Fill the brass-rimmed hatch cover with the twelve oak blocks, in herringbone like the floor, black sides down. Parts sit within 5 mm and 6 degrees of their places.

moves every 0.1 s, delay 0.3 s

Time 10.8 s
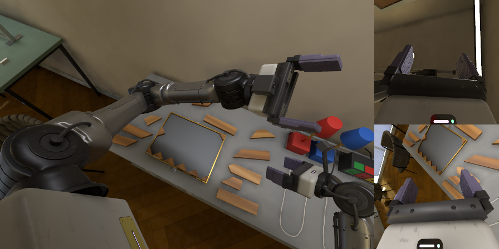C564 R573634276444564553583539540094e584626174 L556553281558444441527445579094e464624335 E556563

L485542465549508473500e510455517
L486546478547510475500e508454515
L488548490545511477500e506458512
L491548501543512478500e505458510
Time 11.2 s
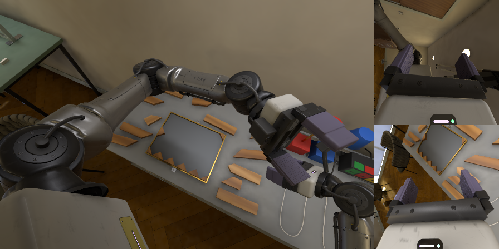C564 R573634276444564553583539540094e584626174 L550564258536482408498402519094e472607343 E556563

L492546511541513480500e501462509
L493543519539513483500e500464507
L495538526537513486500e500465505
L496533531535513488500e499467504
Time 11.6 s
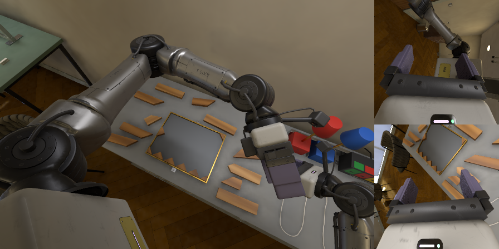C564 R573634276444564553583539540094e584626174 L546584255523532408464415461094e474589348 E556563

L497527534532513490500e498471503
L497523535529512492500e496473503
L497518534527510494500e496474502
L497514533524509495500e496478501
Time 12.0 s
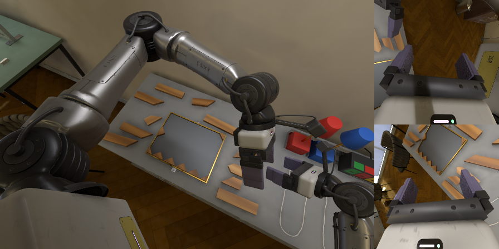C564 R573634276444564553583539540094e584626174 L544599266518571432440453435094e474575351 E556563

L497510531521508497500e497481500
L498507528518507498500e497485500
L498504524515506499500e497486500
L498503519512505499500e497489500
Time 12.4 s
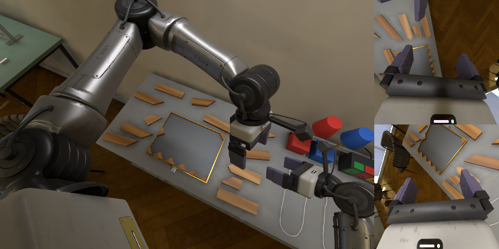C564 R573634276444564553583539540094e584626174 L542607280517590459427483433094e472566352 E556563

L499502515509503500500e498491500
L499501509505502500500
L500500504502501500500
L500500501
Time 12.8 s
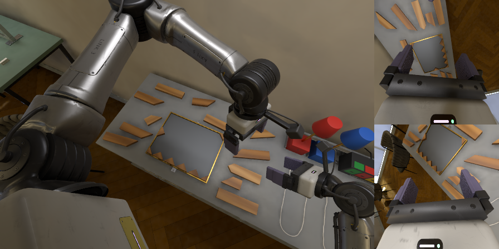C564 R573634276444564553583539540094e584626174 L542608290516596477422498438094e471559352 E556563

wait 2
R500501500 L500501500
R500504500e500504500 L500504500e500504500
R500509500e500509500 L500509500e500509500
R500515500e500515500 L500514500e500514500
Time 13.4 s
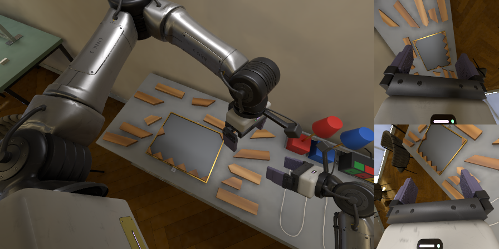C564 R573634276444564553583539540094e584626174 L542608292516597479421500438094e470558352 E556563

R500519500e500519500 L500519500e500518500
R500523500e500522500 L500523500e500522500
R500526500e499524499 L500527500e500525500
R500527500e499524499 L500527500e500525500
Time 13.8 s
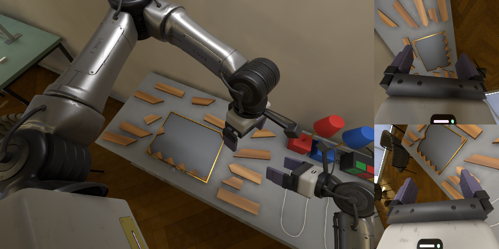C564 R573634276444564553583539540094e584626174 L542609292516597479421500438094e470558352 E556563

R500524500e499523500 L500524500e500524500
R500521500e500522500 L500521500e500522500
R500521500e500522500 L500521500e500522500
R500522500e500522500 L499523500e500522500
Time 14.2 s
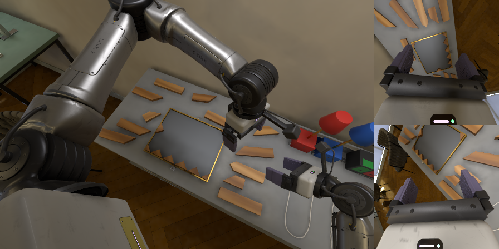C564 R573636276444564553583539540094e584627174 L542610292516597479421500438094e470559352 E556563

R500521500e500521500 L499521500e500521500
R500522500e500521500 L500522500e500521500
R500521500e500521500 L500521500e501521500
R500520500e500521500 L500520500e500521500
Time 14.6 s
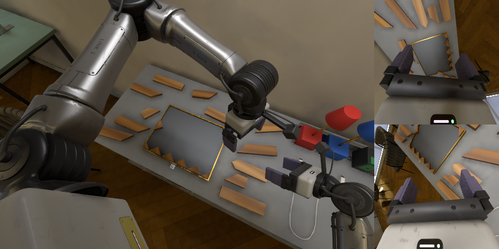C564 R573636276444564553583539540094e583627174 L542610292516597479421500438094e470559352 E556563

R500521500e500521500 L500521500e500521500
R500521500e500521500 L500521500e500521500
R500520500e501521500 L500520500e500521500
R500522500e500522500 L500522500e500522500
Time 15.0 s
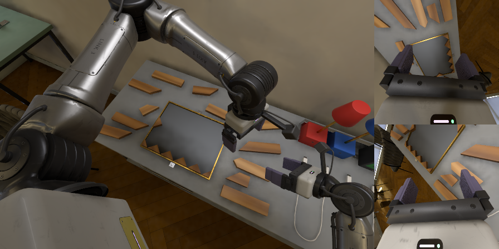C564 R573636276444564553583539540094e583627174 L541610292516597479421500438094e470559352 E556563

R500521500e500522500 L500522500e500522500
R500521500e500521500 L500521500e500521500
R500520500e501520500 L500520500e500520500
R500521500e500521500 L500521500e500521500
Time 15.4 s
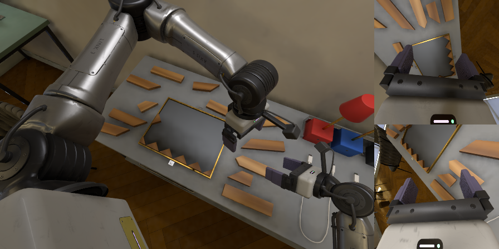C564 R573636276444564553583539540094e584627174 L541610292516597479421500438094e470559352 E556563

R500521500e500522500 L500521500e500521500
R500523500e500523500 L500522500e500522500
R500523500e500523500 L500523500e500523500
R500521500e500522500 L500521500e500522500
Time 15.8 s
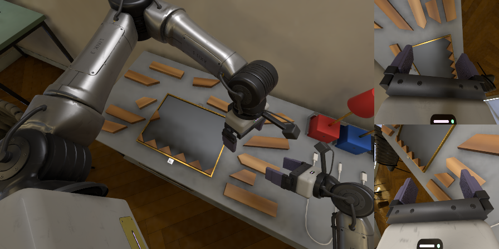C564 R573636276444564553583539540094e584627174 L541610292516597479421500438094e470559352 E556563

R500517500e501520501 L500517500e500520500
R500512500e502516501 L500512500e500515500
R500507500e501509501 L500507500e500509500
hold
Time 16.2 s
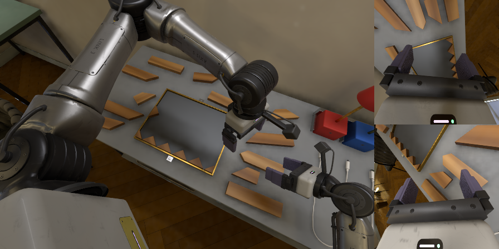C564 R573636276444564553583539540094e584627174 L541610292516597479421500438094e470559352 E556563

hold
R505500488499507498500 L505510496500496500463
R512498474498514496500 L511521491500492500500
R520496457496522494500 L518533483500488500500
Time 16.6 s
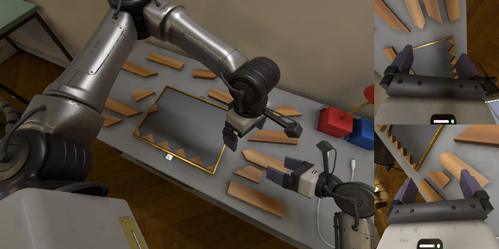C564 R573634276444564553583539541094e584626174 L541608292516597479421500438094e470558352 E556563

R525495446495527493500 L523541479500485500500
R526494441494530493500 L526545479501483500500
R526494440494531493500 L526546479501482500500
R526494440493531493500 L526546479500482499500e535524481
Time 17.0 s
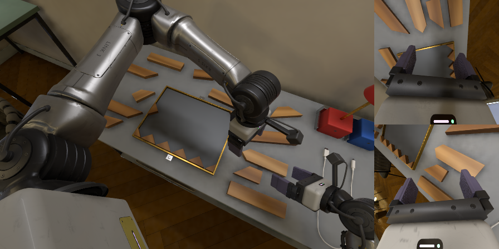C564 R578633267457568560590536524094e585625162 L545616288518597481428500431079e476562350 E556563

R527494438492531494500 L525545480500483499500
R527494438491531495500 L520538484500486500500
R526494438491530496500 L515529489500491500500
R526494437490530496500 L508518495
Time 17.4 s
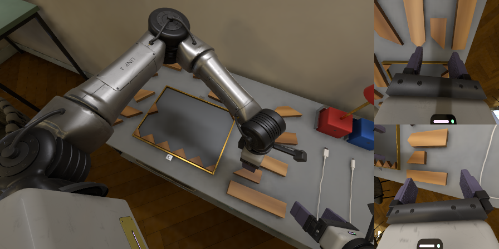C564 R589630242493576564594526479094e583618134 L556635280522597486447500415057e491572343 E556563

R525494437490530497500 L504510498501498499500
R524493438490530497500
R523494442490528498500 L501501500500500500500
R518495453492522499500
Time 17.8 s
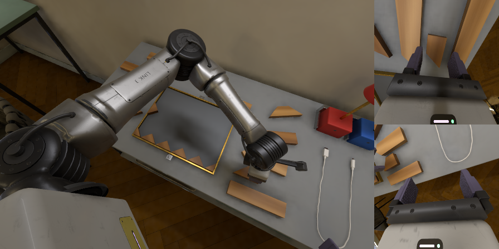C564 R600628216524583550577515438094e579606113 L563647274523597490460500409057e499580337 E556563

R512497468494515500500
R506498484
R502500495
R500501499500501500500
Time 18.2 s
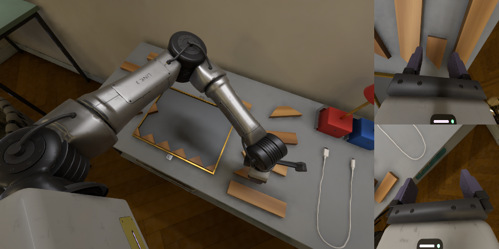C564 R609625192542587526549503413094e574590100 L563648274524597490461500408057e500581337 E556563

R500501500
hold
L500502500
L501509499
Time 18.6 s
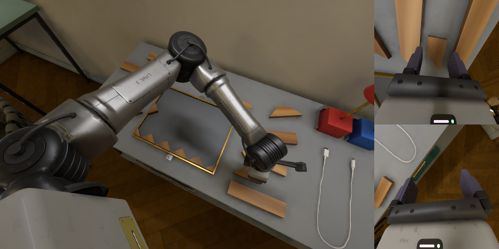C564 R610625188543588521543500410094e574587098 L563648274524597490460500408057e499581337 E556563

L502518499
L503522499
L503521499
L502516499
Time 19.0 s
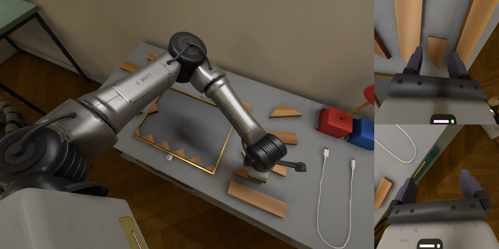C564 R610625188543588521542500409094e574587098 L564649274524597490460500408057e500582337 E556563

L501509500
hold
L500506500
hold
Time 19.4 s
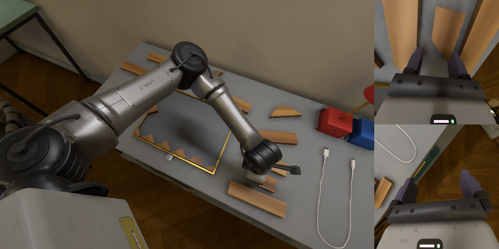C564 R610625188543588521542500409094e574587098 L565657274523597490460500408057e501587335 E556563

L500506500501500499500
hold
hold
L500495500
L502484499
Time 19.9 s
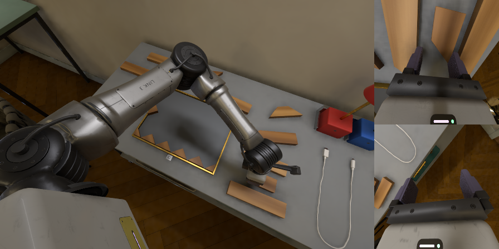C564 R610625188543588521542500409094e574587098 L565657274523597489460499408057e500587335 E556563

L511474492e510483496
L521474487e519483488
L525486483500501500500
L522501485
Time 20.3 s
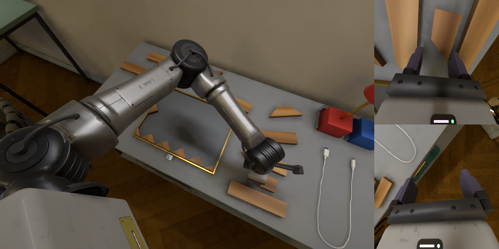C564 R610625188543588521542500409094e574587098 L565653273523597490460500408057e501586335 E556563

L512508490
L505507496
hold
hold
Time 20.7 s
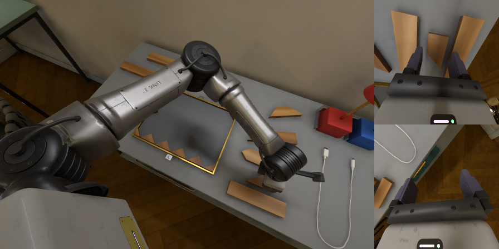C564 R611624188544588521542500409094e574587099 L574649267523597490459500409057e508582330 E556563

hold
hold
hold
L502508500
L503515499
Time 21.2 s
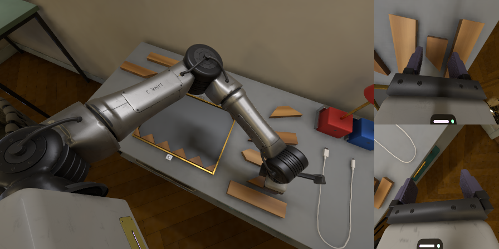C564 R610624188543588521542500409094e574587098 L575650267523597490459500409057e509583328 E556563

L504518498
L503515498
L502511499
L501507500
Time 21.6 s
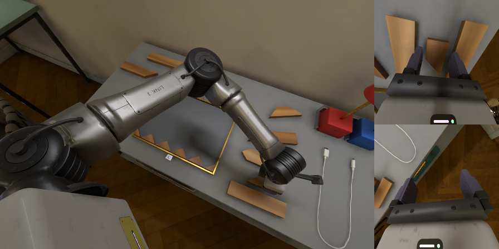C564 R610624188543588521542500409094e574587098 L576654267523597490459500409057e510585327 E556563

hold
hold
hold
hold
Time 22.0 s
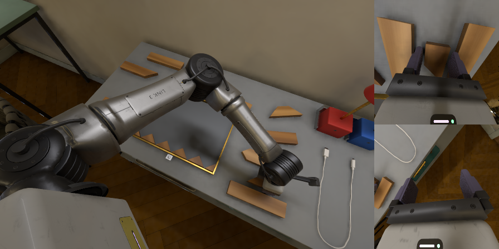C564 R610624188543588521542500409094e574587098 L577658266523597490459500409057e510588326 E556563

L500500500
hold
hold
L500500500500500500483
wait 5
L500493500
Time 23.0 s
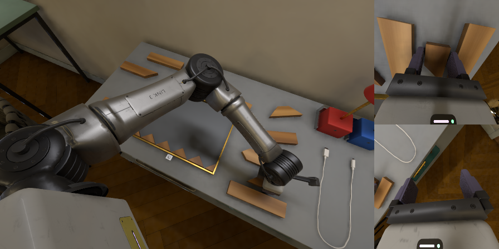C564 R610624188543588521542500409094e574587098 L577658266523597490459500409049e510588326 E556563

L500481500
L497469501500505500490
L490465504500513500500
L483471507500522500500e488477516
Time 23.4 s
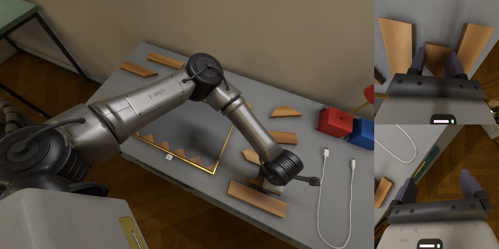C564 R610624188543588521542500409094e574587098 L577657266523597490459500409048e510588326 E556563

L477486509500528500500
L474497509500531501500
L474501509500532501500
L474500509500533500500
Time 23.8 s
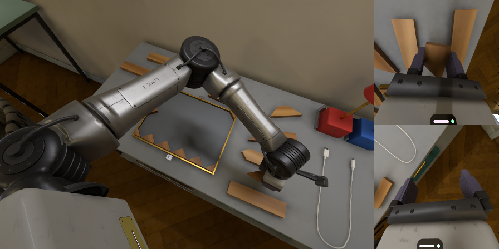C564 R610625188543588521542500409094e574587098 L572644268521597485440501420048e507580331 E556563

L474501510500533500500
L474501510500533500500
L474501510500533501500
L474500510500533501500
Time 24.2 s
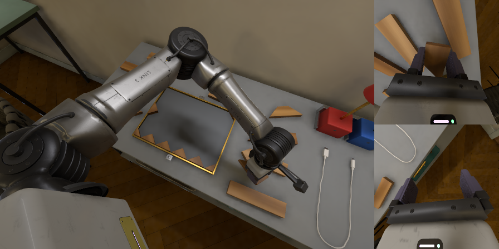C564 R610625188543588521542500409094e574587098 L561644272512597477411501455048e500578337 E556563

L474500510500532500500e487494509
L474500511500532500500
L474500511500533500500
L474500511500533500500
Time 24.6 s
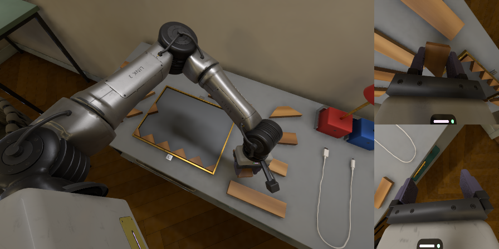C564 R610625188543588521542500409094e574587098 L550645276500597474400500501048e494578341 E556563

L474500511500533500500
L474500512500532500500
L474500512500533500500
L474500512501532501500e491493505
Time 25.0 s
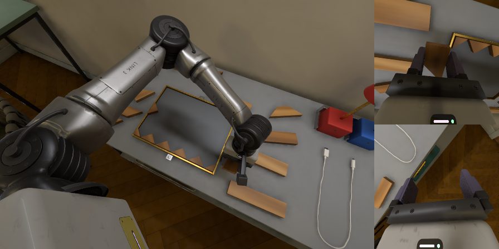C564 R610624188543588521542500409094e574587098 L539645280489597477411501546048e488576345 E556563

L475500511501532501500e493491504
L478504510500529500500
L483512509500523500500
L488515505500515500500
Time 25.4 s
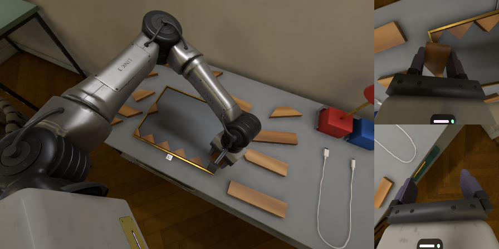C564 R610625188543588521542500409094e574587098 L528645285480597485441500581048e484574347 E556563

L495512502
L499507500
hold
L500501500
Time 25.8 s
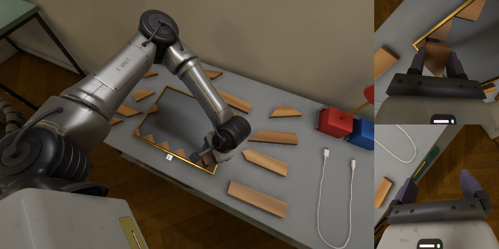C564 R610625188543588521542500409094e574587098 L522649288476597491467500594048e481575348 E556563

hold
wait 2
L501504500
L501507500
L500509499
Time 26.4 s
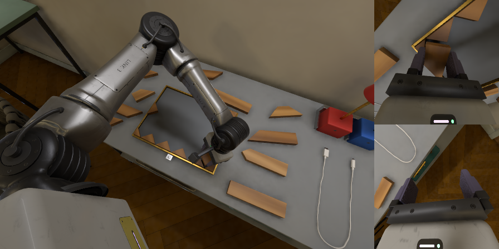C564 R610625188543588521542500409094e574587098 L522650288476597491467500594048e481576348 E556563

L500508499
L500506499
L500503499
L499502498
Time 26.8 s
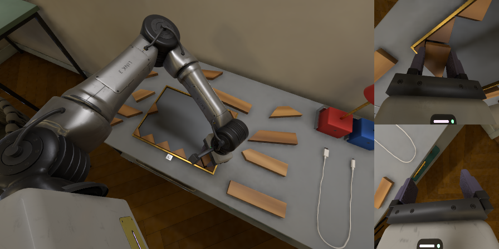C564 R610625188543588521542500409094e574587098 L522653288476597491467500594048e481577348 E556563

L499502499
L499504499
L500504500
L500503500
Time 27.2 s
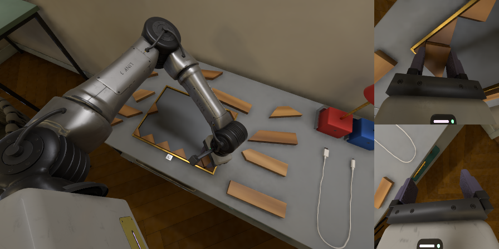C564 R610625188543588521542500409094e574587098 L522655287476597491467500594048e482578347 E556563

L501501500
hold
hold
hold
L500500500
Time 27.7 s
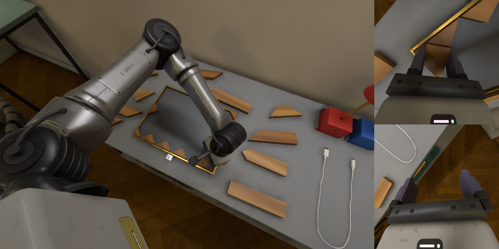C564 R610625188543588521542500409094e574587098 L522656287476597491467501594048e482579347 E556563

hold
hold
hold
L500500500500500500518
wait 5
L500495500
L500483501
